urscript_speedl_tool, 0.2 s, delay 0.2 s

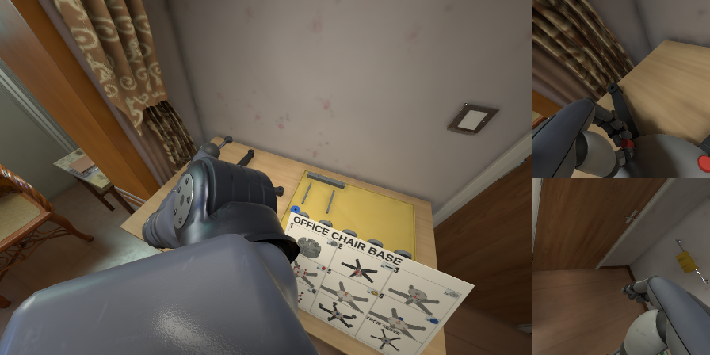R 490 238 -245, 0 100 0, 95 0 32, 96, tips 15 -12 123, 21 106 124, 4 106 125, -13 107 122, -28 104 102. L -252 658 643, 9 99 10, 75 0 -66, 7, tips 16 -36 124, 23 -59 125, 7 -57 125, -10 -43 56, -22 -42 51. Base. Head 72 48. Camera 736, 0 74 67, 100 0 0

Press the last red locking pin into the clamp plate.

speedl(in_tool([0.000, 0.000, 0.000, 0.00, 0.00, 0.00]), a=5) # right
rq_move(0) # right
set_thumb([0.000, 0.000, 0.000]) # right
set_index([0.000, 0.000, 0.000]) # right
set_middle([0.000, 0.000, 0.000]) # right
set_ring([0.000, 0.000, 0.000]) # right
set_little([0.000, 0.000, 0.000]) # right
speedl(in_tool([0.011, -0.004, 0.006, 0.01, -0.31, 0.00]), a=5) # left
rq_move(255) # left
set_thumb([0.000, 0.000, 0.000]) # left
set_index([0.000, 0.000, 0.000]) # left
set_middle([0.000, 0.000, 0.000]) # left
set_ring([0.000, 0.000, 0.000]) # left
set_little([0.000, 0.000, 0.000]) # left
set_base([0.000, 0.000, 0.00])
set_head([0.00, 0.00])
